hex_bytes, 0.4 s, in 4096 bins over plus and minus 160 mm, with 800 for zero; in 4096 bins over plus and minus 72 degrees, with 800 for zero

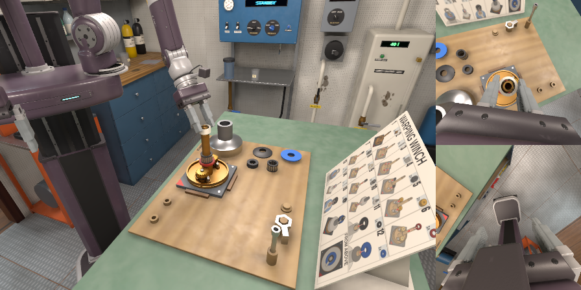R -439 255 401, 0 100 0, -87 0 -50, 94. L -51 337 644, 36 82 -44, -78 0 -63, 36. Base. Camera 548, -2 53 85, 100 3 0

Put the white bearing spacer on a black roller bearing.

8008008008008008000007728068B6800800800FEE800800800
